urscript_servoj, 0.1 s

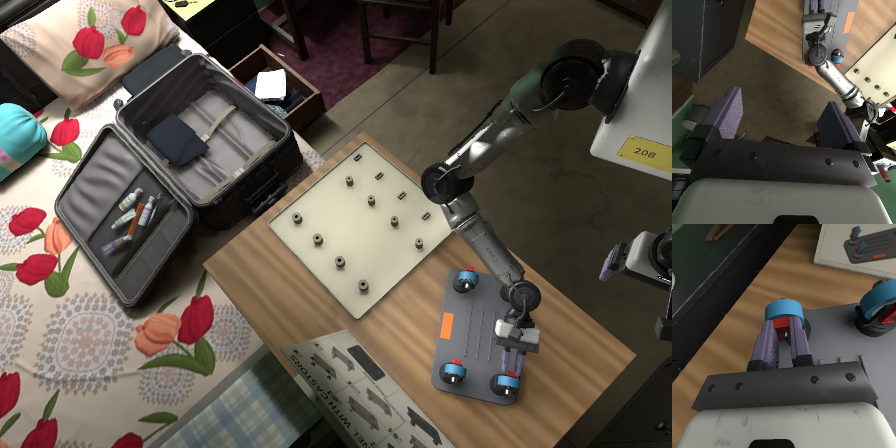R joints 21 33 -69 98 -38 -46 -94, 484 -105 85, 89 23 -40, 25 -97 0, 17. L joints 106 16 -83 114 109 -94 100, 368 -18 526, 0 0 -100, 0 -100 0, 94. Torso joints 522. Base. Camera 753 -222 1299, -31 -33 -89, -48 87 -15
servoj([0.3664, 0.5681, -1.2121, 1.7141, -0.6682, -0.7977, -1.6429]) # right
rq_move(209) # right
servoj([1.8521, 0.2765, -1.4456, 1.9854, 1.9008, -1.6417, 1.7380]) # left
rq_move(0) # left
set_torso([0.522])
set_base([0.000, 0.000, 0.0000])

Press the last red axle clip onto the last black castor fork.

servoj([0.3671, 0.5673, -1.2127, 1.7124, -0.6638, -0.7980, -1.6445]) # right
rq_move(181) # right
set_base([0.000, 0.000, 0.0003])
